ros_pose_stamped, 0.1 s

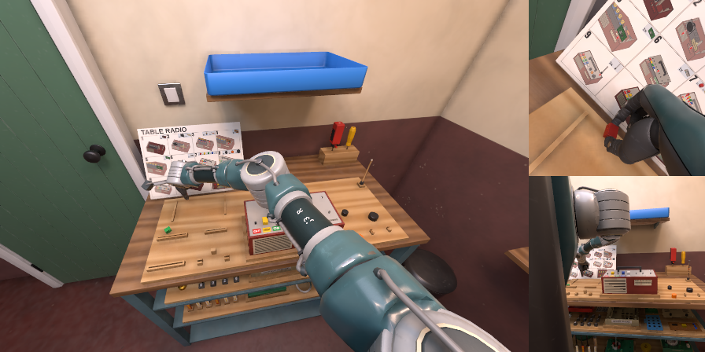R 778 -56 63, 7 0 -100, 99 -11 7, 6, tips 15 31 124, 16 61 125, 7 44 69, -9 40 60, -20 39 55. Base. Head -31 40. Camera 130 -44 635, 66 -39 -64, -51 -86 0
pose: {position: {x: 0.7778, y: -0.0558, z: 0.0634}, orientation: {x: 0.744, y: 0.668, z: 0.025, w: 0.024}}
gripper: {position: 0.0064}
thumb: {thumb_x: 0.0148, thumb_y: 0.0309, thumb_z: 0.1241}
index: {index_x: 0.0157, index_y: 0.0609, index_z: 0.1254}
middle: {middle_x: 0.0067, middle_y: 0.0437, middle_z: 0.0686}
ring: {ring_x: -0.0094, ring_y: 0.0403, ring_z: 0.0602}
little: {little_x: -0.0205, little_y: 0.0391, little_z: 0.0545}
base: {forward: 0.0000, left: 0.0000, turn_left: 0.000}
head: {pan: -0.532, tilt: 0.694}

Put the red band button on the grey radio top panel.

pose: {position: {x: 0.7397, y: -0.0745, z: 0.0928}, orientation: {x: 0.752, y: 0.658, z: 0.025, w: 0.023}}
gripper: {position: 0.0000}
thumb: {thumb_x: 0.0158, thumb_y: 0.0426, thumb_z: 0.1208}
index: {index_x: 0.0172, index_y: 0.0504, index_z: 0.1223}
middle: {middle_x: 0.0067, middle_y: 0.0437, middle_z: 0.0664}
ring: {ring_x: -0.0095, ring_y: 0.0404, ring_z: 0.0578}
little: {little_x: -0.0205, little_y: 0.0391, little_z: 0.0530}
base: {forward: -0.0001, left: -0.0001, turn_left: 0.000}
